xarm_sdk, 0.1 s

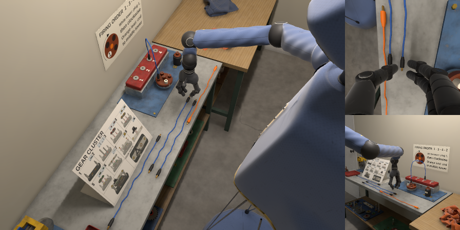R 750 -241 858, 0 -1 -100, 93 36 -1, 21, tips 0 -22 177, 15 21 178, -15 21 178. Base. Camera 3 592 2148, 43 -41 -80, -69 -72 -1
arm.set_servo_cartesian([749.9, -241.3, 857.6, -179.6, 0.2, 111.2])
arm.set_gripper_position(117)
arm.move_thumb(0.0, -22.4, 176.8)
arm.move_index(15.2, 21.2, 178.2)
arm.move_middle(-15.2, 20.9, 177.9)
base.move(0.0, 0.0, 0.0)

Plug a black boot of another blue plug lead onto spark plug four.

arm.set_servo_cartesian([750.2, -241.5, 853.0, -179.6, 0.2, 111.2])
arm.move_thumb(0.0, -23.2, 176.6)
arm.move_index(15.2, 21.6, 178.6)
arm.move_middle(-15.2, 20.9, 178.0)
base.move(-0.1, 0.0, 0.0)
